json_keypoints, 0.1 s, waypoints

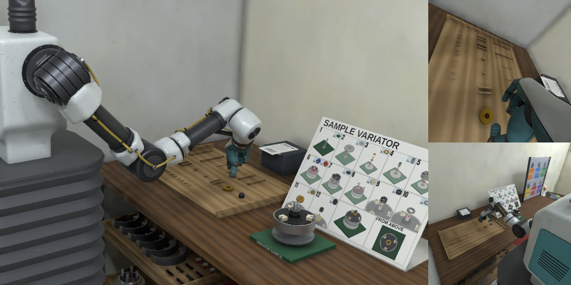R 581 -91 64, -2 4 -100, 52 86 3, 27, tips 17 17 106, 16 76 108, 6 44 74, -10 40 66, -21 39 59. Base. Camera -520 -1460 761, 57 76 -32, 81 -59 4
{"arm": {"points": [583.3, -96.5, 184.0, 569.0, -111.7, 63.5, 593.4, -71.1, 64.8], "thumb": [16.6, 17.5, 106.4], "index": [16.1, 76.2, 107.8], "middle": [6.4, 43.5, 74.1], "ring": [-9.5, 39.9, 65.6], "little": [-21.3, 38.8, 59.3]}, "base": [0.0, 0.0, 0.000]}

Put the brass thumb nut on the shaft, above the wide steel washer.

{"arm": {"points": [583.9, -90.3, 166.3, 569.9, -105.3, 45.8, 594.2, -64.8, 47.1], "thumb": [15.7, 17.2, 107.1], "index": [15.7, 76.2, 107.7], "middle": [6.4, 43.5, 74.2], "ring": [-9.6, 40.0, 65.5], "little": [-21.1, 39.0, 58.6]}, "base": [-0.2, 0.0, -0.001]}
